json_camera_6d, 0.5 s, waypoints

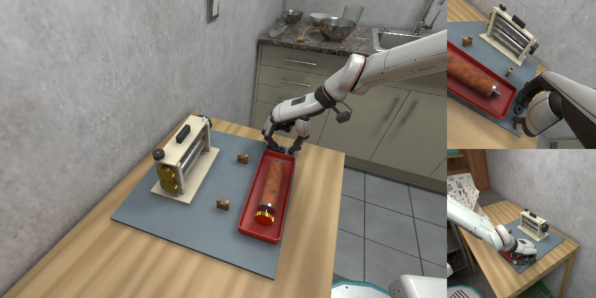R 192 -5 754, 0 74 67, -94 -23 26, 35, tips 22 37 176, 34 94 178, 9 92 178, -14 57 94, -30 55 85. Base. Camera 532, 0 -74 -67
{"arm": {"position": [0.192, -0.005, 0.754], "rotation": [-0.350, 0.626, -0.697, -0.937, -0.232, 0.262], "gripper": 0.035, "thumb": [0.022, 0.037, 0.176], "index": [0.034, 0.094, 0.178], "middle": [0.009, 0.092, 0.178], "ring": [-0.014, 0.057, 0.094], "little": [-0.030, 0.055, 0.085]}, "base": [0.000, 0.000, 0.000]}

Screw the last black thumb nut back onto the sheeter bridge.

{"arm": {"position": [0.192, -0.007, 0.754], "rotation": [-0.351, 0.627, -0.695, -0.936, -0.234, 0.261], "gripper": 0.020, "thumb": [0.021, 0.045, 0.177], "index": [0.034, 0.086, 0.178], "middle": [0.009, 0.083, 0.178], "ring": [-0.014, 0.057, 0.092], "little": [-0.030, 0.056, 0.084]}, "base": [0.000, 0.000, 0.000]}
